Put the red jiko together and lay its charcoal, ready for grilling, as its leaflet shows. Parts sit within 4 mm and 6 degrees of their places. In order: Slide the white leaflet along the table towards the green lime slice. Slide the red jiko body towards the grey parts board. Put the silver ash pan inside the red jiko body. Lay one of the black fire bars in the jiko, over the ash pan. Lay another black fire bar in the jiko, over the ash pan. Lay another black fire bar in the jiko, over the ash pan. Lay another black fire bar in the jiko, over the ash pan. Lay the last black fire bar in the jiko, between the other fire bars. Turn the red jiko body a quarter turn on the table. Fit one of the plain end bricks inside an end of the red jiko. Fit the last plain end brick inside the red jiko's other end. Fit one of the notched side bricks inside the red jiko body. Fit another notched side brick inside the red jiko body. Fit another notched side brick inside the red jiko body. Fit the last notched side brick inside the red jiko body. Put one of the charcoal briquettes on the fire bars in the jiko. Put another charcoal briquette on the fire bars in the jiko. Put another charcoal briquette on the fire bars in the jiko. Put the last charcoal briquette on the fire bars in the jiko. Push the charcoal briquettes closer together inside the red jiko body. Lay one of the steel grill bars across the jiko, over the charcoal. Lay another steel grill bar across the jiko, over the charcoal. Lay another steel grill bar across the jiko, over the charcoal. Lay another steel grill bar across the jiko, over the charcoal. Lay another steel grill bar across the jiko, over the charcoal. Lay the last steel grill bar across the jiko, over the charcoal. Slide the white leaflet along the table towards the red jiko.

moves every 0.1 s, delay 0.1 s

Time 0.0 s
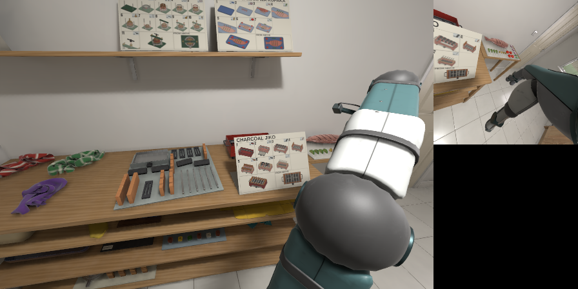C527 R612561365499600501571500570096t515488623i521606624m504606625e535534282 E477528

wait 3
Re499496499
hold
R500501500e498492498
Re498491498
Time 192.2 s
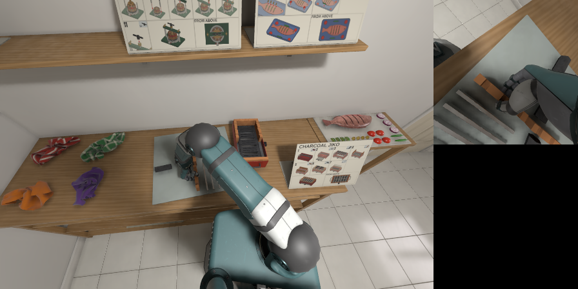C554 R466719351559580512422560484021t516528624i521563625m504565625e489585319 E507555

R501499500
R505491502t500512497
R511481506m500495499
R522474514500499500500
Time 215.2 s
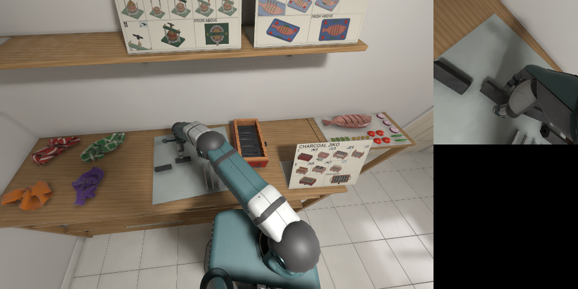C554 R443712386502586450483550585027t515517624i515576625m506544574e494604328 E507555

R501525500
R501524500
R501520500
R500514500
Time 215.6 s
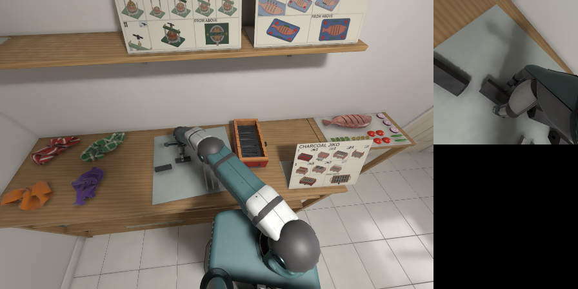C554 R443722385503586449483550585028t515517624i515576625m506544574e494612328 E507555

R500507500
hold
hold
Rt500505500i500496500
hold
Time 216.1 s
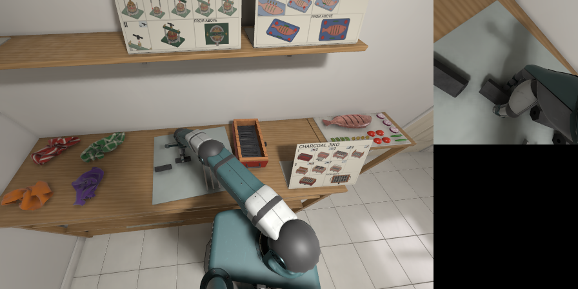C554 R443724386502586450483550585027t515517624i515576625m506544574e494616328 E507555

Rt500505500i500496500
R500500500t500505500i500496500
Rt500504500i500496500
Rt500504500i500498500
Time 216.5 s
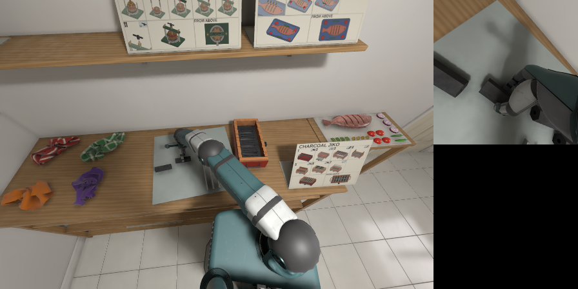C554 R443724386502586450483550585020t515523624i515572625m506544574e494616328 E507555

Rt500503499i500497499
Rt501508498i501491498m500500497
Rt501513497i502486497
Rt501513497m500500497
R500497500t501514497i502486497m500500497
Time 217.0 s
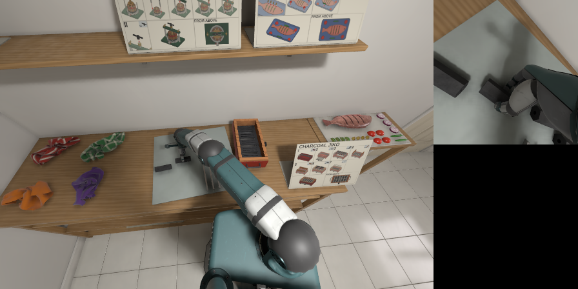C554 R443724385502586450483550585017t515525624i515569625m506544572e494616328 E507555

R501485500m500500497
R505472502500502500500m500500497
R523467509500511501500m500500497
R543470517499520501500
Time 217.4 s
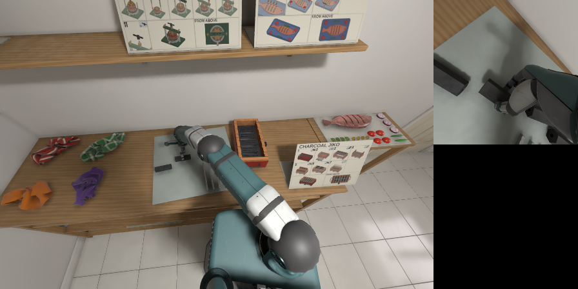C554 R444717386501586450485550585016t515525624i516570625m506544568e495610329 E507555

R557476523497527501500m500500497
R562480525497529501500
R563482525497530501500m500500497
R564481524497531501500
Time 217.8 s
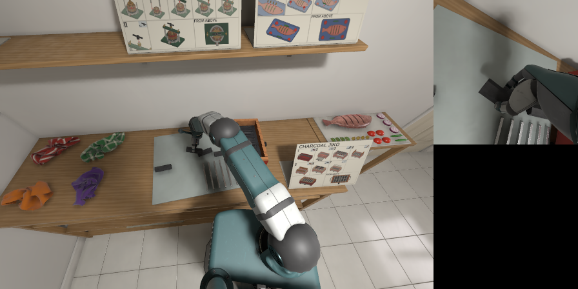C554 R466708395480585451517552584016t515525624i516570625m506544565e505594334 E507555

R564481524497531501500
R565482524498530501500m500501499
R564482524498530501500
R564482523498530501500
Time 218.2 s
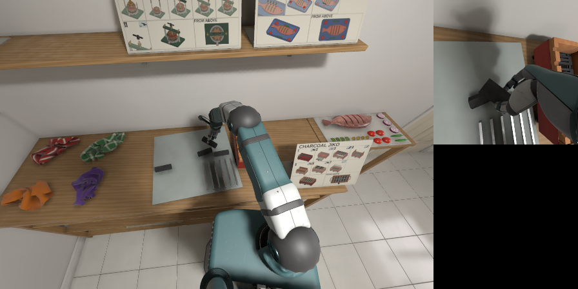C554 R491700405459583462549555567017t515525624i516570625m506544563e519586338 E507555

R563481524498530501500
R563482523498530501500
R562482523499529501500
R562482523499529501500
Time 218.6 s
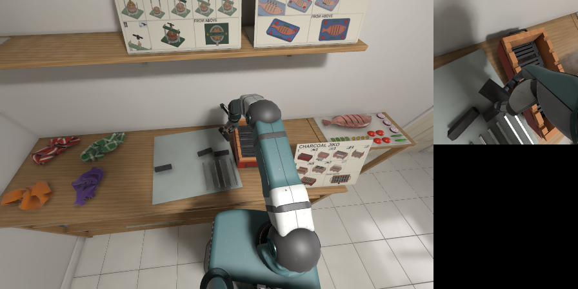C554 R516693416445581481572558539017t515525624i516570625m506545563e533582340 E507555

R561482522498528501500
R556486520498526501500
R540501515499519501500
R522515509500511500500
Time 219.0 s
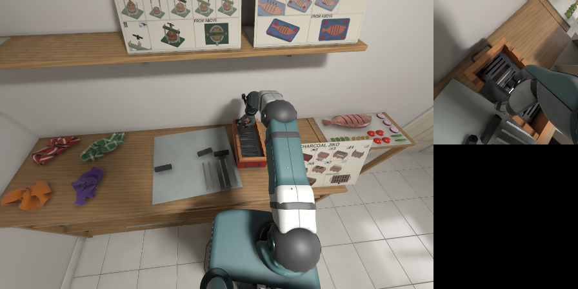C554 R540686425440580501580560508017t515525624i516570625m506545563e545583341 E507555

R508515503500504500500
R502506501
hold
hold
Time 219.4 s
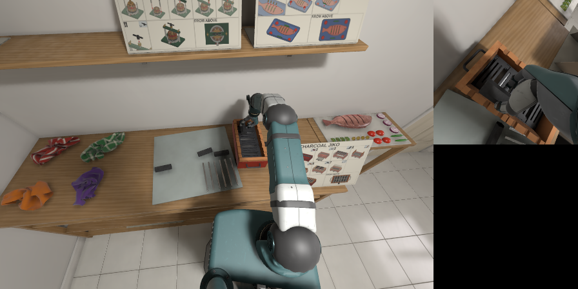C554 R543691427440580505580560503017t515525624i516570625m506545563e548588342 E507555

R500513499501501500500
R499527499t502514497
R499533498501501500500
R500528499501501500500
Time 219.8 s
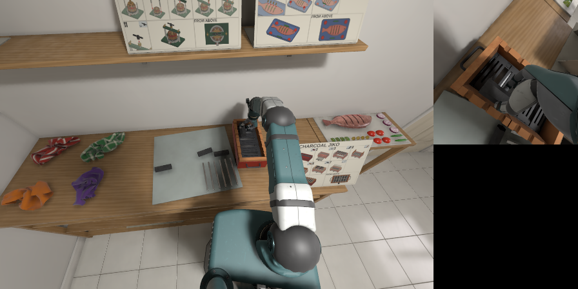C554 R543698426440580506580560503017t515525624i516570625m506545563e548591343 E507555

R500522499
R500516499
R500508500
R500502500501500500500
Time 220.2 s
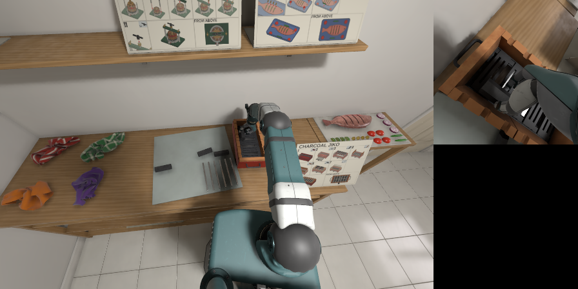C554 R543707426440580507580560503017t516525624i516570625m506545563e548598344 E507555

hold
hold
Rt501510498i501489498
Rt500503499i500496499
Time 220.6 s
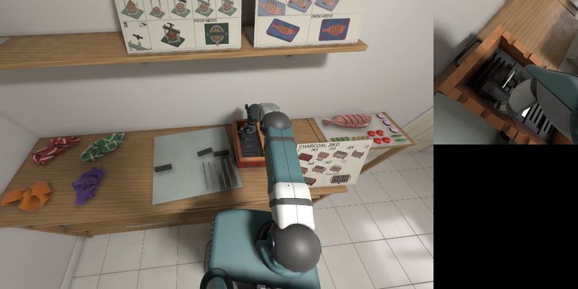C554 R543707426440580508580560503017t516525624i516570625m506545563e548598344 E507555

Rt500499500i500501500
Rt500497500i500503500
Rt500495500i500505500
hold
Ri500501500
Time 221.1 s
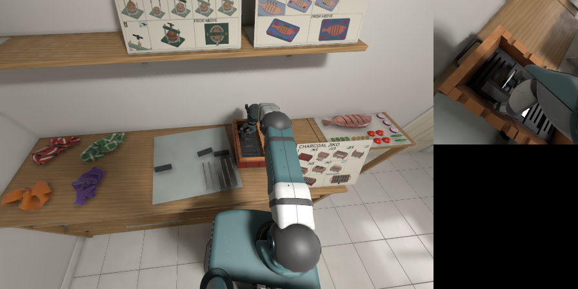C554 R543707426440580508580560503022t516522625i515573625m506545563e548598344 E507555

R501498500
R501487500
R499472500t500499500m500499502
R493458498500496500500m500499506
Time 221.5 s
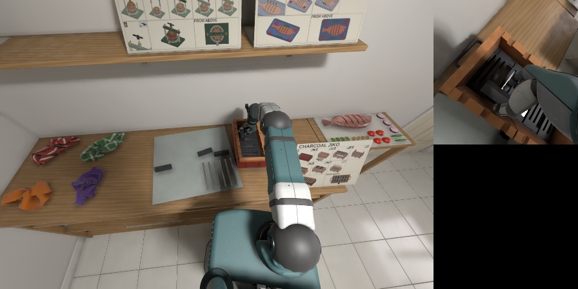C554 R543705426440580508580560503025t516520624i515574625m506545563e548596344 E507555

R484454496500490499500
R466470492500479499500m500500506
R448492488500469498500m500500506
R438507486501463498500m500500505
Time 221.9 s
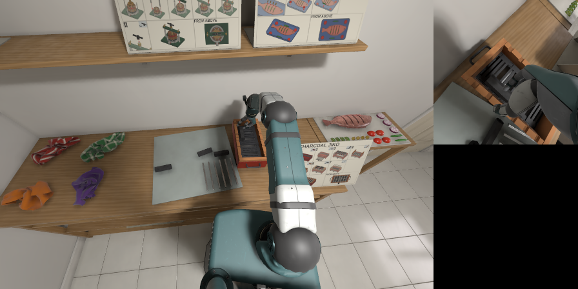C554 R536689424440580500579559515025t515519624i515574625m506544569e545584341 E507555

R437511485501462498500i500501500
R438511484501462498500
R440511485501463498500m500500501
R444512485502463498500
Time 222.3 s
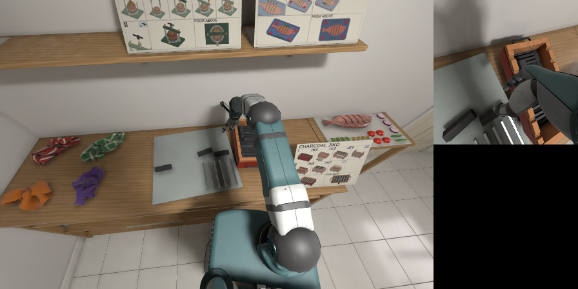C554 R512693417451582471562556555025t515519624i515575625m506543574e533585340 E507555

R449512484502462497500
R458512484502462497500
R466512484503463497500
R471514484503463497500
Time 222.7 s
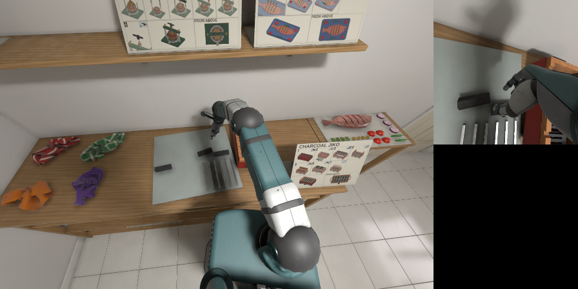C554 R492698410476585452527553581025t515519624i515575625m506543574e522589339 E507555

R473514484503463497500
R475514484503463497500
R477514484502466497500
R484520488501476498500
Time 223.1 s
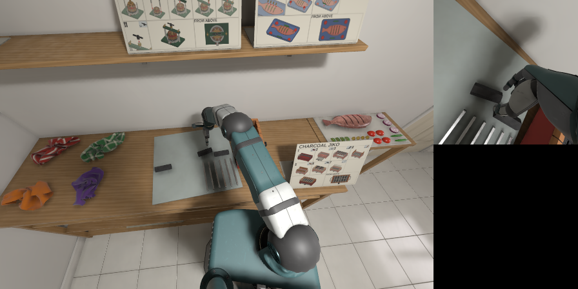C554 R482704403506587451484549586025t515519624i515575625m506543574e514593338 E507555

R492525494501487499500
R497519498
hold
R500500500
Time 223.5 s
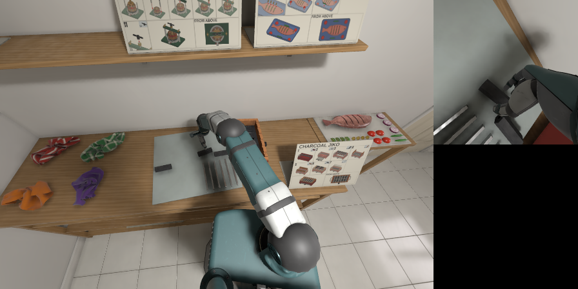C554 R478712400519587455465549580025t515519624i515575625m506543574e510599337 E507555

hold
R500502500500500500500t500498500i500501500
R500510500
R501518500
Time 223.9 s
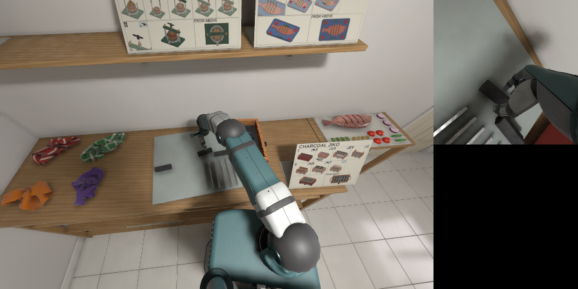C554 R478712400519587456465548580026t515519624i515575625m506543574e510599337 E507555

R501523500
R501524500
R500520500
R500514500
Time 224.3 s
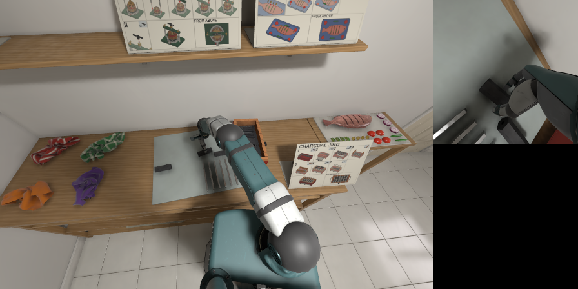C554 R478721400519587455465549580027t515517624i515576625m506543574e510607338 E507555

R500507500
R501503500
hold
hold
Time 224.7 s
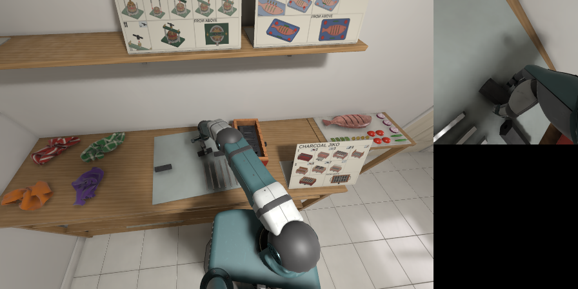C554 R478724401519588456465548580027t515517624i516575625m506543574e510611338 E507555

Rt500506500i500496500
hold
Ri500496500
Rt500504500i500496500
Rt500504500i500496500
Rt499500500i499500500
